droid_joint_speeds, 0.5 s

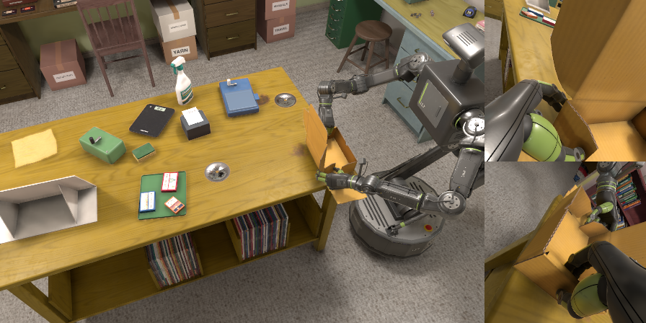R joints 40 31 -27 96 73 -86 -62, 501 -146 804, 27 2 -96, -5 100 1, 4, tips 13 37 122, 23 57 124, 5 57 123, -10 43 56, -22 42 51. L joints 56 47 -77 93 68 -13 69, 555 72 797, 4 -87 -50, -100 -4 0, 63, tips 15 -7 124, 24 -85 125, 6 -86 125, -10 -40 64, -22 -39 59. Torso joints 313. Base. Camera 1103 1046 2125, -11 -64 -76, -98 20 -3

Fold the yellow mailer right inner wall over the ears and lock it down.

[-0.02, 0.00, -0.01, -0.01, -0.01, 0.02, -0.02, 1.00, 0.000, 0.000, 0.000, 0.000, 0.000, 0.000, 0.000, 0.000, 0.000, 0.000, 0.000, 0.000, 0.000, 0.000, 0.000, 0.03, 0.12, 0.03, -0.16, 1.63, -0.12, -1.66, 0.34, 0.000, 0.000, 0.000, 0.000, 0.000, 0.000, 0.000, 0.000, 0.000, 0.000, 0.000, 0.003, 0.000, 0.000, 0.000, -0.001, 0.000, 0.000, 0.000]
